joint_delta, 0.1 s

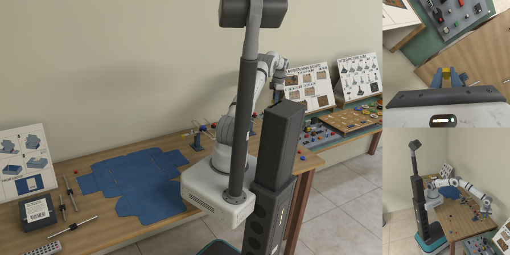R joints 75 61 51 0 68 61, 246 -701 177, 0 0 -100, -69 73 0, 19. Torso joints 548. Base. Camera -578 964 1003, 58 -65 -49, -74 -67 2

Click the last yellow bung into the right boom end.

R498499502500498502490 B505500500
